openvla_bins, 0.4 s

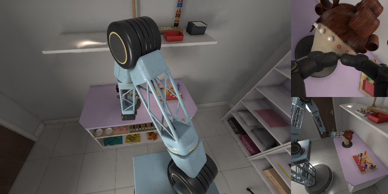R -148 1 938, -15 -38 91, 73 -67 -16, 4, tips 0 -15 158, 30 97 176, 0 12 160, -30 94 176. Base. Camera 939, 0 -67 -74

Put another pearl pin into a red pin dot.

127 127 131 128 128 128 0 128 128 128 128 128 128 128 128 128 128 128 128 128 128 128
